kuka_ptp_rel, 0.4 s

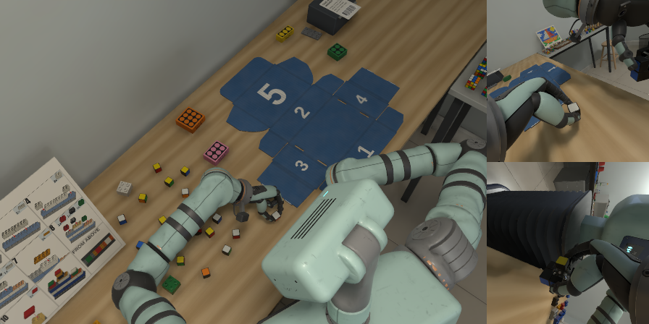R joints 48 71 -51 137 140 -72 -108, 261 -99 89, 10 70 -71, -99 14 0, 51, tips 13 7 104, 20 70 105, 6 70 106. L joints 67 26 -56 91 111 -71 9, 410 -93 51, -41 -16 -90, -17 98 -10, 7, tips 13 -24 104, 13 -50 106, 5 -37 57. Torso joints 184. Base. Camera -49 247 1185, 47 -26 -84, -49 -87 -1

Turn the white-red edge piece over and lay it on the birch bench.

R: PTP_REL {A1 -0.07, A2 0.00, A3 -0.03, A4 0.07, A5 -0.12, A6 0.06, A7 0.01}
R: GRIP(34.6)
R: SET_thumb({thumb_x 5.9, thumb_y 30.7, thumb_z -24.1})
R: SET_index({index_x -2.1, index_y -18.0, index_z -5.9})
R: SET_middle({middle_x -0.6, middle_y -16.0, middle_z -8.9})
L: PTP_REL {A1 2.12, A2 0.73, A3 -0.24, A4 3.85, A5 5.12, A6 -9.98, A7 -15.63}
L: GRIP(0.0)
L: SET_middle({middle_x 0.1, middle_y -0.2, middle_z -2.9})
